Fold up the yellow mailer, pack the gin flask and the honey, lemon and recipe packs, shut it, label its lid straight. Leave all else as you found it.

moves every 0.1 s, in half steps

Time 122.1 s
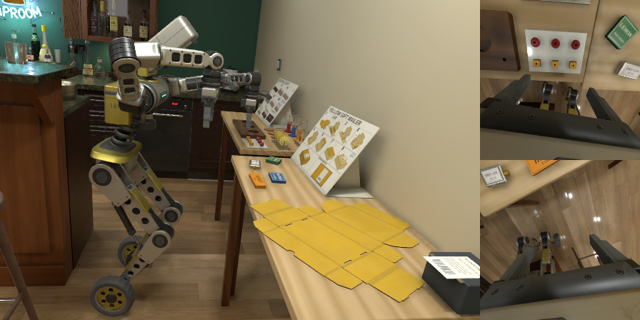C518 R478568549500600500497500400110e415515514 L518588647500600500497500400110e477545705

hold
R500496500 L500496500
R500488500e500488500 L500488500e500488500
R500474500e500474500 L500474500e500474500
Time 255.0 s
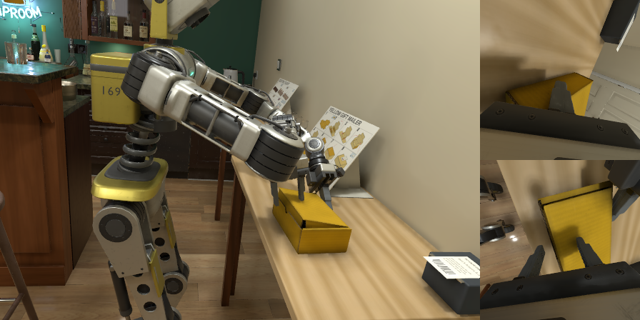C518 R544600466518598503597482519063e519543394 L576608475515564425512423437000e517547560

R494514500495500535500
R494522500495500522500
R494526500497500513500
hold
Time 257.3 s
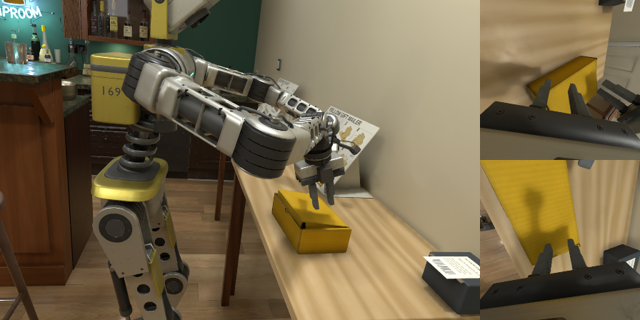C518 R566591446535593510591464518030e512537380 L575594484496580441469442424034e521534559

R593504428517498438500 L480478518534560479500
R591502428516498436500 L477482516534560479500
R591500428518498433500 L477484516536560478500e510452475
R588498427518498435500 L475484515534560479500
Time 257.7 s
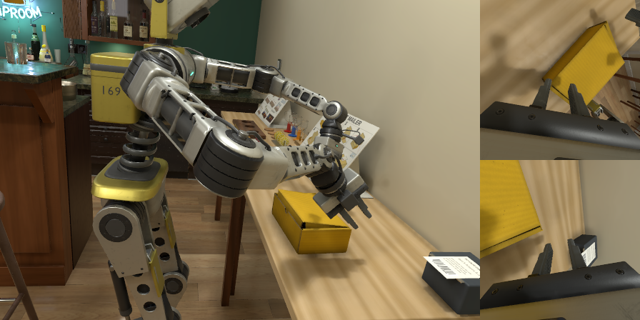C518 R585591430573565520564424512030e499540368 L570590488489594467429469437034e523525554

R583498424517498438500 L474482513534558479500
R569504426513498447500 L476484512530552482500
R556510429512496458500 L478484512526546483500
R548516430510498466500 L478486510523540486500
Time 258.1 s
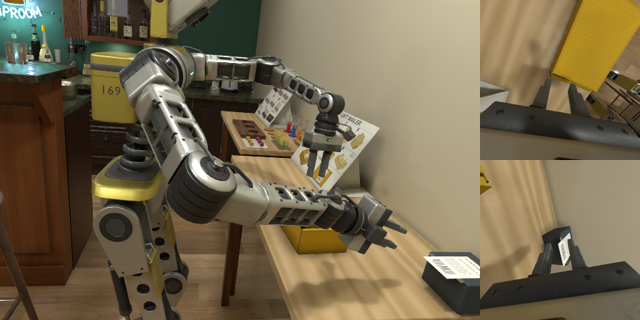C518 R600592414591533526533406506030e490551367 L565587490495599490407492464034e524518551

R535526429506500478500 L480486509520534489500e498468494
R528532435503500489500 L483486507514526492500
R529524459 L488490503507514496500
R525514485 L496498501
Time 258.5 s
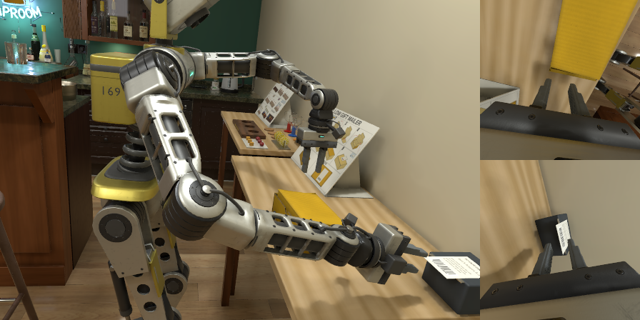C518 R605597403593526527526403504030e487562372 L562584491500600500402500479034e524512550

R516506498 L501502502500500500500
hold
hold
hold
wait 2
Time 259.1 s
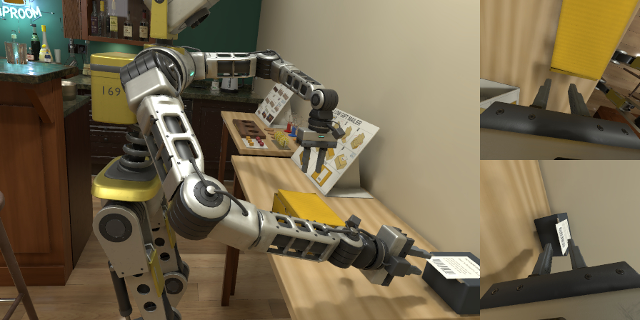C518 R607598403593526527526403504030e489563373 L562584492500600500402500479034e524512551

L498500499
hold
hold
L489504476
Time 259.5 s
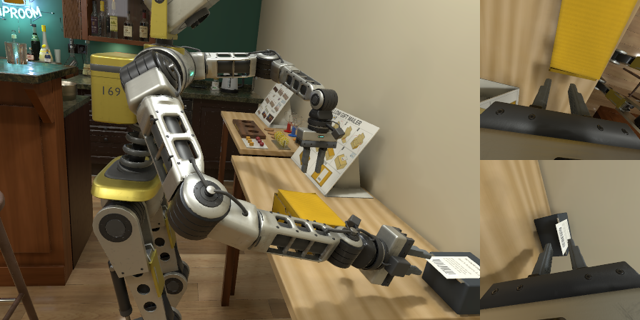C518 R607598403593526527526403504030e489563373 L562584491500600500402500479034e524512551

L478508450
L469514423
L466518410e507508432
L464530404e505514418
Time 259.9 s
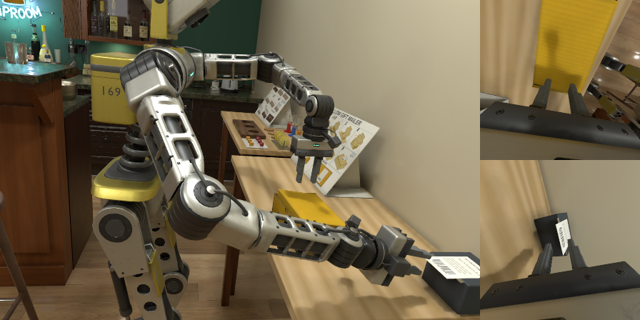C518 R607598403593526527526403504030e489563373 L555588474500600500402500479034e526514540

L470540411
L480544431
L492540455
L499532480
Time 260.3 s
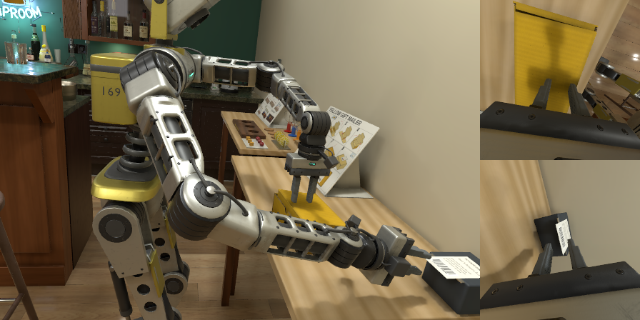C518 R607598403593526527526403504030e489563373 L551597461500600500402500479034e525520526

L500526494
L500522500
L500526500
L502532499
